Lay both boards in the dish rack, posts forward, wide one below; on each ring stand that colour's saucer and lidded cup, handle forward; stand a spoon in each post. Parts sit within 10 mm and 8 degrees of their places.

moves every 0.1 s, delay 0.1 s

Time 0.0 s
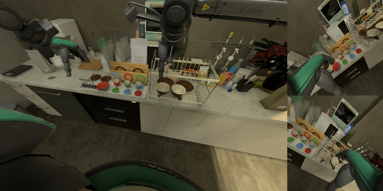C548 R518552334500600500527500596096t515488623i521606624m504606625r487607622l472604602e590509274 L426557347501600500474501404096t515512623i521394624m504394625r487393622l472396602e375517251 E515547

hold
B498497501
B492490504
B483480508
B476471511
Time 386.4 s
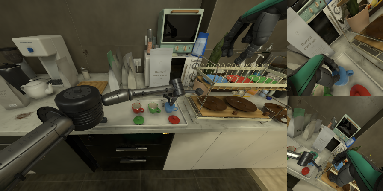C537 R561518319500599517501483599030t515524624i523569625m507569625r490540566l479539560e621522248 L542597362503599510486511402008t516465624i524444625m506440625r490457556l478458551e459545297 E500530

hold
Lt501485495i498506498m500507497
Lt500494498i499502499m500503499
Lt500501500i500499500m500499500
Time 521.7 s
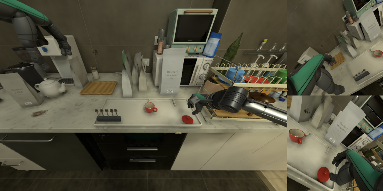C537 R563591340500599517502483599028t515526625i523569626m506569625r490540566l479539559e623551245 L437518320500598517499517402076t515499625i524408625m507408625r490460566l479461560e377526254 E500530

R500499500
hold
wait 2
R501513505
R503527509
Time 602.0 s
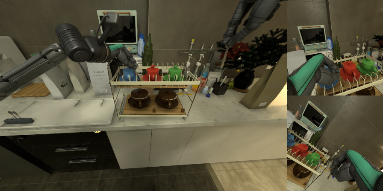C537 R558509323501593537502463593000t516538624i524550626m506551625r490543555l478542550e621518246 L488535351557576531507533406000t516460624i524449626m507447625r490457556l478458551e392544278 E500530

L502500502498500503500
L505500503497499505500
L506500503495499506500
L506499504495498506500
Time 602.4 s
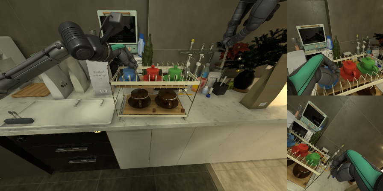C537 R558509323501593537502463593000t516538624i524550626m506551625r490543555l478542550e621518246 L489535352555578529506531405000t516460624i524449626m507447625r490457556l478458551e394543280 E500530

L506499504495499506500
L506500504496499505500
L505501503496499505500
Rt500512496 L505502503498499506500
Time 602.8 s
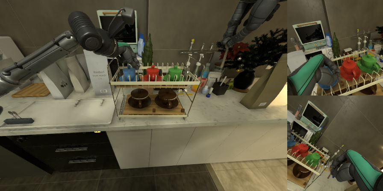C537 R558509323501593537502463593000t516538624i524550626m506551625r490543555l478542550e621518246 L492536353547585524505525403000t516460624i524449626m507447625r490457556l478458551e400539285 E500530

L506502501499499506500
L505502502500499506500
L504504502500499505500
L503505503500500504500
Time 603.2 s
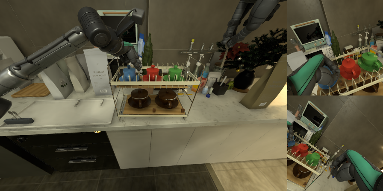C537 R558509323501593537502463593000t515538624i524550626m506551625r490543555l478542550e621518246 L493537354541588523504523403000t516460624i524449626m507447625r490457556l478458551e403537287 E500530

L502505502499500502500
L501504502
hold
hold
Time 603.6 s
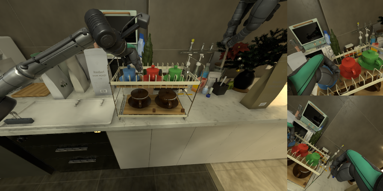C537 R558509323501593537502463593000t515538624i524550626m506551625r490543555l478542550e621518246 L494539355537590522504522403000t516460624i524449626m507447625r490457556l478458551e405537288 E500530

L500500500
Lt501487495i498507497
Lt501494498i499503499m499503499
Lt500501500i499500500m500499500
Li500499500
Lt500502500i500499500m501498500
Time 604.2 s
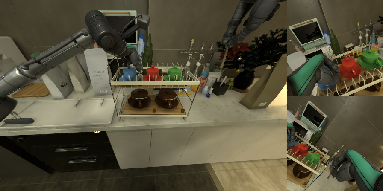C537 R558509323501593537502463593000t515538624i524550626m506551625r490543555l478542550e621518246 L494539355537590522504523403000t516460624i525447626m507447625r490457556l478458551e405537288 E500530

Lt500502500i500498500m500498500
Lt500504500i500496500m500496500
Lt499508500i499490499m500493500r500502504l500502504
Lt499506500i499492499m500494500r500501503l500501503
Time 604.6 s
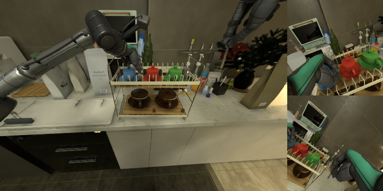C537 R558509323501593537502463593000t515538624i524550626m506551625r490543555l478542550e621518246 L494539355537590522504523403005t516464624i524445626m507444625r490457556l478458551e405537288 E500530

Lt499503500m499496500r500502506l501502506
Li500499500r500500504l501500503
Lr500500504l500500503
Lr500500502l500500502
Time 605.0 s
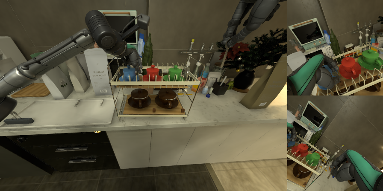C537 R558509323501593537502463593000t515538624i524550626m506551625r490543555l478542550e621518246 L494539355537590522504523403017t515469624i523437625m506438625r490459562l478460556e405537288 E500530

Lr500500502
Lr500500502
Ll501500501
L499496500r500501501
L498486499r500501501
L496473496l500501501
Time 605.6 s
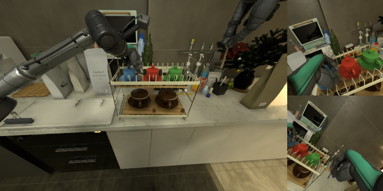C537 R558509323501593537502463593000t515538624i524550626m506551625r490543555l478542550e621518246 L494539355537590522504523403017t515469624i524437625m506437625r490459565l479460559e405537288 E500530

L495461492e503479500
L492454487500500501500
L486452482501500503500
L476458478501499504500
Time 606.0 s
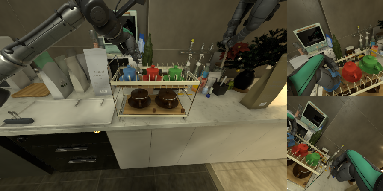C537 R558509323501593537502463593000t515538624i524550626m506551625r490543555l478542550e621518246 L491523351537590522503523403017t515469624i524437625m506437625r490460566l478461560e406528288 E500530

L464472476503498507500
L455484474504498510500
L451492474504498511500
L450494474503498511500e468498470
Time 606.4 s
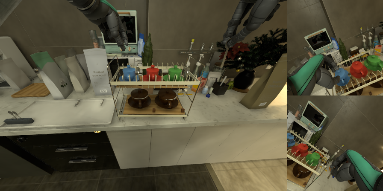C537 R558509323501593537502463593000t515538624i524550626m506551625r490543555l478542550e621518246 L479513343528592527503527404017t515469624i524437625m506437625r490460566l478461560e399525283 E500530

L450495474503498512500
L450495474504498512500
Rt501513495 L451495475504498512500
L455496476503498511500
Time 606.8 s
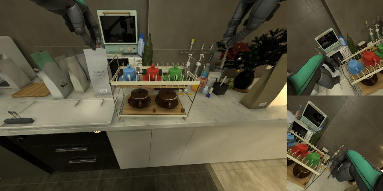C537 R558509323501593537502463593000t515538624i524550626m506551625r490543555l478542550e621518246 L458511333513594533502533406017t515469624i524437625m506437625r490460566l478461560e387525271 E500530

L464496481502498508500
L475498487502499506500
L487499494
hold
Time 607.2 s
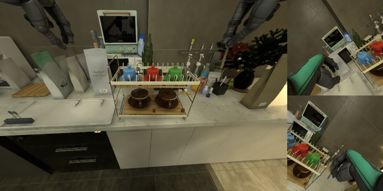C537 R558509323501593537502463593000t515538624i524550626m506551625r490543555l478542550e621518246 L443509325501593537500537407017t515469624i524437625m506437625r490460566l478461560e380527260 E500530

hold
hold
R488499508500500501500
R474498516
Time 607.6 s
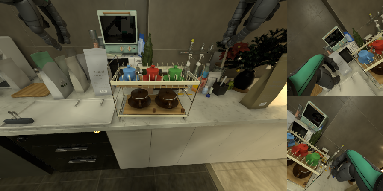C537 R558509323501593537502463593000t515538624i524550626m506551625r490543555l478542550e621518246 L441509325500593537499537407017t515469624i524437625m506437625r490460566l478461560e379527259 E500530

R462499524500499502500
R456499529500499502500
R454498531500499503500i498493497e471479533
R454498530499499503500t502515494i498492496m500495497e469479531
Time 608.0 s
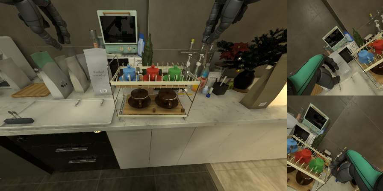C537 R545509332498593537502463593000t515538624i524550626m506551625r490543555l478542550e614511256 L441509325500593537499537407017t515469624i524437625m506437625r490460566l478461560e379527259 E500530

R455499529500499503500t502517494i498491496m500494497
R456503529500500503500t502517493
R465517526m499493497
R477530521501500502500i496491496
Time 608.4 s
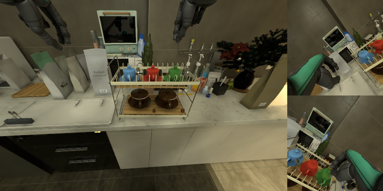C537 R526509344494593536502464593000t516539624i525550625m507551625r490543555l478542550e601505269 L441509325500593537499537407017t515469624i524437625m506437625r490460566l478461560e379527259 E500530

R490534514e499511508
R498528507e502508503
R501515502
Rt501511496i498493497m499495497
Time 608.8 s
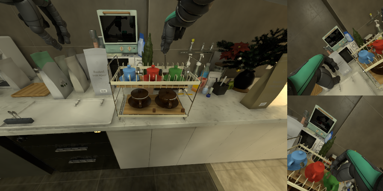C537 R520522350493593536503464593000t515539623i524551625m507551626r490543555l478542550e598508273 L441509325500593537499537407017t515469624i524437625m506437625r490460566l478461560e379527259 E500530

R499500499
Ri498493498
hold
hold
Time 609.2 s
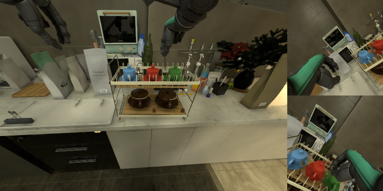C537 R520522350493593537503464593000t515539623i524551626m506551625r490543555l478542550e598508274 L441509325500593537499537407017t515469624i524437625m506437625r490460566l478461560e379527259 E500530

hold
R497511498
R494523497
R496526499500501499500
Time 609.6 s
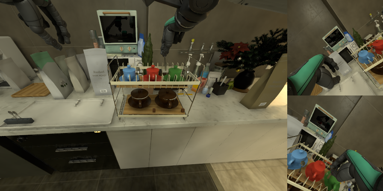C537 R520523350492593537503464593000t515538624i523550626m506551625r490543555l478542550e598508274 L441509325500593537499537407017t515469624i524437625m506437625r490460566l478461560e379527259 E500530

R499519501
R501511501
hold
hold
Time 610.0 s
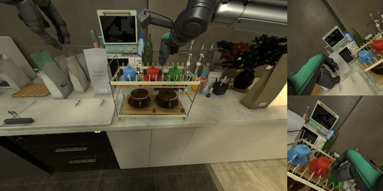C537 R519532350493593537503464593000t515538624i523550626m506551625r490543555l478542550e599511275 L441509325500593537499537407017t515469624i524437625m506437625r490460566l478461560e379527259 E500530

hold
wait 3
R500501499
R500503499
R501505500
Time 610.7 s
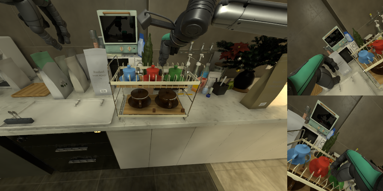C537 R519532350493593537503463593000t515538624i523550626m506551625r490543555l478542550e599511275 L441509325500593537499537407017t515469624i524437625m506437625r490460566l478461560e379527259 E500530

R502506500
R502506500
R501506500
R501505501
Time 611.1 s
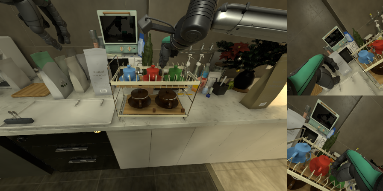C537 R519534350494593537503464593000t515538624i523550626m506551625r490543555l478542550e600512275 L441509325500593537499537407017t515469624i524437625m506437625r490460566l478461560e379527259 E500530

R501503501
R501502501
R501501501
R501501501
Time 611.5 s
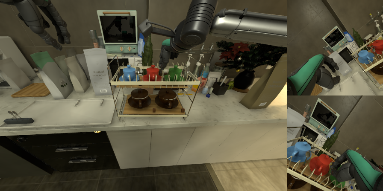C537 R519536350494593537503463593000t515538624i523550626m506551625r490543555l478542550e600513275 L441509325500593537499537407017t515469624i524437625m506437625r490460566l478461560e379527259 E500530

hold
R500501500
R500501500
R501501501499500501500
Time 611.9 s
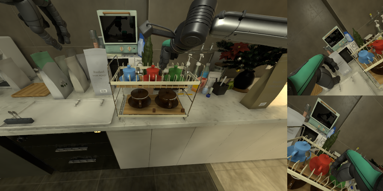C537 R520536351493593537503464593000t515538624i523550626m506551625r490543555l478542550e600513275 L441509325500593537499537407017t515469624i524437625m506437625r490460566l478461560e379527259 E500530

R502501501499499502500e501499498
R503501502497499504500
R505500503495499507500
R506500504494498508500
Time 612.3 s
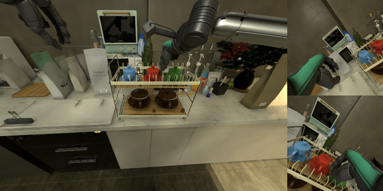C537 R520537351490594534504466594000t515538624i523550626m506551625r490543555l478542550e601513274 L441509325500593537499537407017t515469624i524437625m506437625r490460566l478461560e379527259 E500530

R506501505494498508500
R505502505494498507500
R505503504496499507500
R505504502498500506500
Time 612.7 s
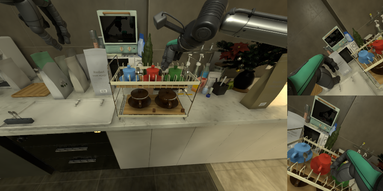C537 R522538353479594526504475597000t515538624i523550626m506551625r490543555l478542550e603516273 L441509325500593537499537407017t515469624i524437625m506437625r490460566l478461560e379527259 E500530

R504505501500500506500
R504504501500499505500
R503506502500499504500
R502506503
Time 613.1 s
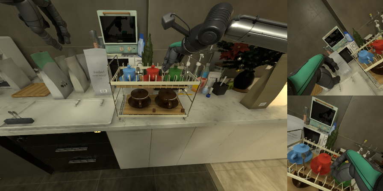C537 R524539354471593525506476597000t515538624i524550626m506551625r490543555l478542550e606519272 L441509325500593537499537407017t515469624i524437625m506437625r490460566l478461560e379527259 E500530

R501505503499500501500i498493497m500496498
hold
R499499499500500500500t501513495m500495498
Rt501514495i498492497
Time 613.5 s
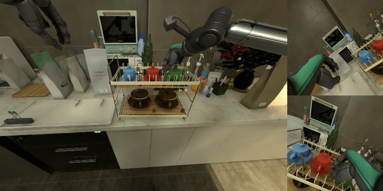C537 R524541355470592524506477597000t515539623i524551626m507551625r490543555l478542550e607520272 L441509325500593537499537407017t515469624i524437625m506437625r490460566l478461560e379527259 E500530

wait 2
R500500500
hold
Rt501510496i498494497m499495498
Rt500504499i499498499m500498499
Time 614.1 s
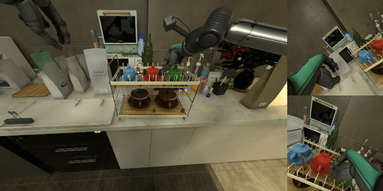C537 R524541354470592524506476597000t515539623i524551626m507551625r490543555l478542550e607520272 L441509325500593537499537407017t515469624i524437625m506437625r490460566l478461560e379527259 E500530

Rt500499500i500501500m500501500
Rt500499500i500501500m500502500
Rt500498500i500502500m500502500
Rt500498500i500502500m500502500
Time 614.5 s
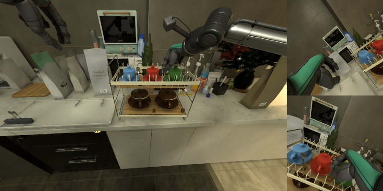C537 R524541354470592524506476597001t515537624i524552626m507553626r490543555l478542550e607520271 L441509325500593537499537407017t515469624i524437625m506437625r490460566l478461560e379527259 E500530

Rt500494500i500508500m500507500r500499501l500499501
Rt500493501i500509500m500509500r500497503l501497503
Rt500495501r500499505l501499504
Rt500499500r500499504l500500505
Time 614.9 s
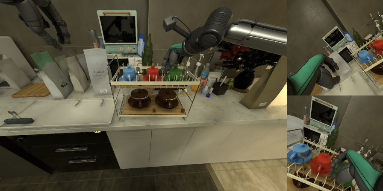C537 R524541354470592524506476597013t515532624i524559626m507559625r490542557l478541552e607520271 L441509325500593537499537407017t515469624i524437625m506437625r490460566l478461560e379527259 E500530

Rt500501500r500499506l501499505
Rm499500500r500499505l501499504
Rr500500504
Rr500500502l500500502
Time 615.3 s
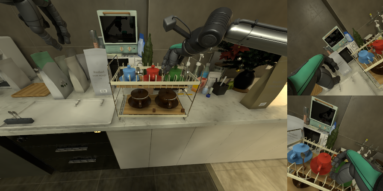C537 R524541354470592524506476597017t515531624i524562626m507563626r490540564l479539558e607520271 L441509325500593537499537407017t515469624i524437625m506437625r490460566l478461560e379527259 E500530

Rl500500501
hold
R501494499
R503484498
R504471495
